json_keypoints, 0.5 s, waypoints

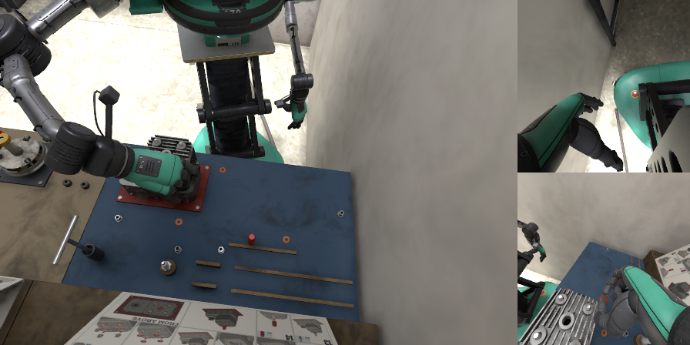R 450 -190 974, -33 15 -93, 41 91 0, 6, tips 18 32 107, 18 61 108, 6 44 66, -10 42 59, -22 41 53. L 73 212 636, -59 -27 -76, -63 -43 65, 96, tips 15 12 123, 21 -106 124, 4 -106 125, -13 -107 122, -28 -104 102. Base. Camera 779 -118 1522, -46 16 -87, 23 97 6
{"right": {"points": [490.5, -208.1, 1085.4, 445.1, -201.9, 973.7, 455.6, -178.3, 973.8], "thumb": [18.1, 31.5, 106.8], "index": [17.9, 60.6, 108.4], "middle": [6.2, 44.1, 66.0], "ring": [-10.2, 41.8, 58.8], "little": [-21.7, 40.9, 53.3]}, "left": {"points": [144.5, 244.6, 726.7, 36.7, 187.1, 673.3, 109.5, 237.5, 598.3], "thumb": [15.1, 12.0, 123.1], "index": [21.1, -105.7, 124.2], "middle": [4.0, -106.2, 125.3], "ring": [-12.6, -106.9, 121.5], "little": [-28.1, -104.4, 102.2]}, "base": [0.0, 0.0, 0.000]}

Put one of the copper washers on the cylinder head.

{"right": {"points": [464.9, -211.7, 1076.8, 419.3, -205.8, 965.5, 426.1, -187.0, 965.5], "thumb": [18.1, 33.5, 105.8], "index": [18.2, 56.6, 106.4], "middle": [6.2, 44.1, 65.8], "ring": [-9.8, 42.6, 58.0], "little": [-21.4, 41.1, 53.1]}, "left": {"points": [144.8, 244.7, 726.6, 37.0, 187.3, 673.1, 109.7, 237.6, 598.2]}}
